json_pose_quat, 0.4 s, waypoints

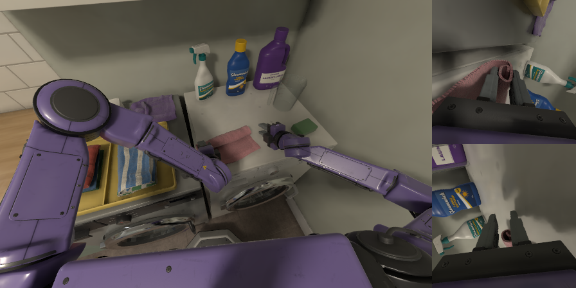R 554 -254 35, 84 20 -50, -49 -11 -86, 25. L 480 18 34, 85 19 -50, 48 11 87, 25. Base. Head -5 55. Camera 122 -7 561, 57 -5 -82, -9 -100 0
{"right": {"position": [0.554, -0.254, 0.035], "rotation": [0.392, -0.678, 0.540, -0.308], "gripper": 0.025}, "left": {"position": [0.480, 0.018, 0.034], "rotation": [0.313, 0.539, 0.677, 0.391], "gripper": 0.025}, "base": [0.000, 0.000, 0.000], "head": [-0.090, 0.959]}

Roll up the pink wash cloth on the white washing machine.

{"right": {"position": [0.554, -0.258, 0.035]}, "left": {"position": [0.479, 0.021, 0.034], "rotation": [0.312, 0.538, 0.677, 0.393]}, "base": [0.000, 0.000, 0.001]}
